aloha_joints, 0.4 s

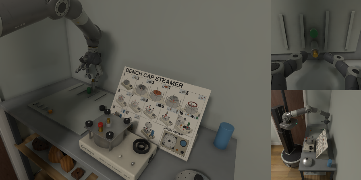R joints -26 66 27 58 -44 71 -83, 615 464 909, -3 5 -100, -40 92 6, 36, tips 0 -31 176, 30 123 159, 0 28 178, -30 124 157. Torso joints 833. Base. Camera 282 -511 1342, 51 73 -45, 84 -54 7
[-0.453, 1.158, 0.465, 1.007, -0.763, 1.234, -1.451, 0.24, 0.000, -0.031, 0.176, 0.030, 0.123, 0.159, 0.000, 0.028, 0.178, -0.030, 0.124, 0.157, 0.833, 0.000, 0.000, 0.000]

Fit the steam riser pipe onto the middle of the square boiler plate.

[-0.458, 1.196, 0.459, 0.994, -0.761, 1.200, -1.440, 0.23, 0.000, -0.031, 0.175, 0.030, 0.125, 0.156, 0.000, 0.029, 0.178, -0.030, 0.124, 0.157, 0.833, 0.000, 0.000, 0.000]
